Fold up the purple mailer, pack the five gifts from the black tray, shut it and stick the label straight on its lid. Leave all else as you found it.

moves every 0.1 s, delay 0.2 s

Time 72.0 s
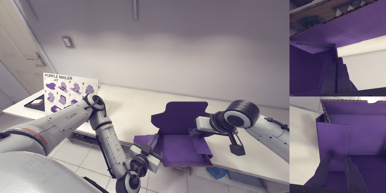C538 R565617318496595531401493511033e612570239 L517627324544537582412499548002e446570322 E526538

R515473493496512506518
R520473489493521510500
R526480485491529514540e511491488
R530490481490534517540
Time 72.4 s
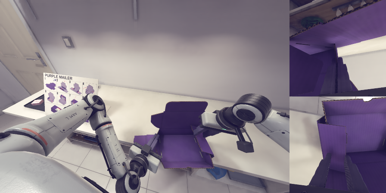C538 R568610316495596529403488521033e613568239 L517627324544536582412499548002e446570322 E526538

R532499478489537518540
R532506476489537518529
R528511476489536517532
R522516478489534517500
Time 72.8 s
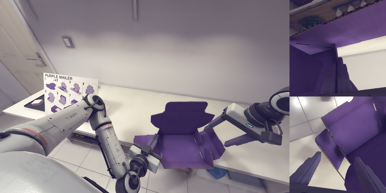C538 R581604308483597520431474568090e619567230 L517627324544536582412499548002e446570322 E526538

R514520483490531515507
R505521487492527513500
R500517492495519509500
R499509496497508503500
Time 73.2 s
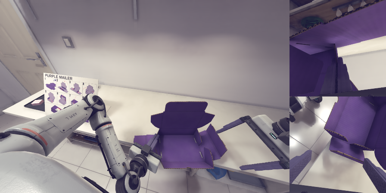C538 R591611298468593517482476596128e622570216 L517627324544536582412499548002e446570322 E526538

hold
hold
hold
hold
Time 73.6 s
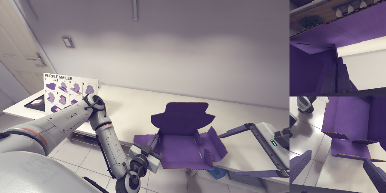C538 R591615296464591519501480598128e622573211 L517628323544537582412499548002e446570322 E526538

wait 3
R505509499502501501500
R509517497505501501500
R503518498504501501500
R491514500503500500500
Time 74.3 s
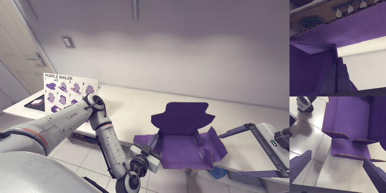C538 R592617296463591520502479598128e622573210 L517627323544537582412499548002e446570322 E526538

R479504501
R472494501501500500500
R469492502502500500500
R469496502502500500500e498502505
